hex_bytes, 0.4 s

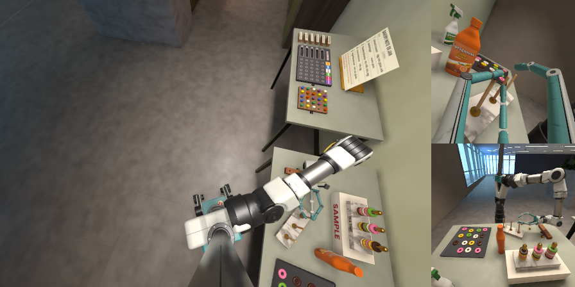R 519 878 -91, -22 -3 -97, -97 0 22, 36, tips 0 -5 199, 29 17 199, -29 17 199. Base. Camera 1037, -1 93 37, 100 1 0

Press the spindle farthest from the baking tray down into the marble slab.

784818834800800800CB58007F2803800800800800800800800800800
